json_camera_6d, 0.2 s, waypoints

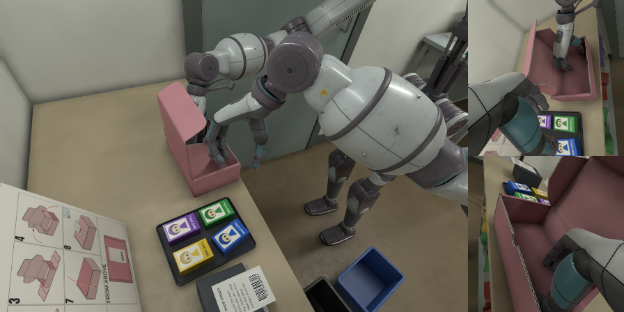R -129 -38 892, -7 67 74, -31 70 -65, 58, tips 21 18 153, 30 96 154, 5 96 154. L 10 4 603, 2 86 50, 89 22 -41, 58, tips 21 -19 153, 30 -97 154, 6 -98 155. Base. Camera 1474, 7 -66 -75
{"right": {"position": [-0.129, -0.038, 0.892], "rotation": [0.949, 0.273, -0.158, -0.307, 0.695, -0.650], "gripper": 0.058, "thumb": [0.021, 0.018, 0.153], "index": [0.030, 0.096, 0.154], "middle": [0.005, 0.096, 0.154]}, "left": {"position": [0.010, 0.004, 0.603], "rotation": [0.461, -0.453, 0.764, 0.887, 0.218, -0.406], "gripper": 0.058, "thumb": [0.021, -0.019, 0.153], "index": [0.030, -0.097, 0.154], "middle": [0.006, -0.098, 0.155]}, "base": [0.000, 0.000, 0.000]}

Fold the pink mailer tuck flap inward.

{"right": {"position": [-0.129, -0.033, 0.899], "rotation": [0.950, 0.270, -0.157, -0.304, 0.686, -0.661], "gripper": 0.058, "thumb": [0.020, 0.017, 0.154], "index": [0.030, 0.096, 0.154], "middle": [0.005, 0.096, 0.154]}, "left": {"position": [-0.007, 0.029, 0.604], "rotation": [0.650, -0.432, 0.624, 0.760, 0.364, -0.539], "gripper": 0.061, "thumb": [0.021, -0.017, 0.153], "index": [0.029, -0.098, 0.155], "middle": [0.006, -0.098, 0.155]}, "base": [0.000, 0.000, 0.000]}
